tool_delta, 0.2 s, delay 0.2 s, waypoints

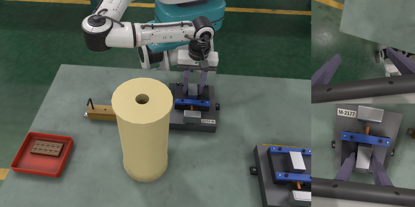R 138 707 669, 0 100 0, -100 0 9, 44. L 606 497 810, 0 100 0, -94 0 -34, 128. Base. Camera 790, 0 76 65, 100 0 0

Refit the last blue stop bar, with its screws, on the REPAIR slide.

R500500497500500500500 L500500500 B500500500
